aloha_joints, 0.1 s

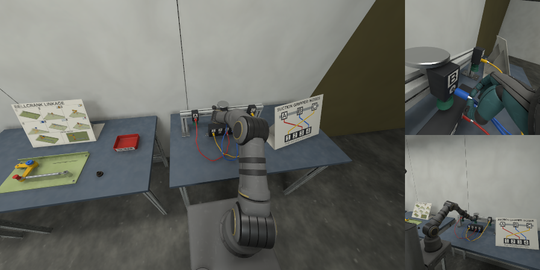R joints 14 50 18 80 97 -45 -28, 657 -113 162, 54 2 -84, 6 -100 1, 0, tips 13 28 90, 16 45 91, 6 37 58. Torso joints 593. Base. Head -9 49. Camera 12 147 783, 66 -10 -75, -15 -99 0
[0.238, 0.879, 0.307, 1.400, 1.698, -0.786, -0.488, 0.00, 0.013, 0.028, 0.090, 0.016, 0.045, 0.091, 0.006, 0.037, 0.058, 0.593, 0.000, 0.000, 0.000, -0.150, 0.850]

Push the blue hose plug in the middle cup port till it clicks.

[0.233, 0.922, 0.317, 1.320, 1.718, -0.796, -0.536, 0.00, 0.015, 0.036, 0.088, 0.017, 0.038, 0.089, 0.006, 0.037, 0.057, 0.593, 0.000, 0.000, 0.000, -0.150, 0.850]
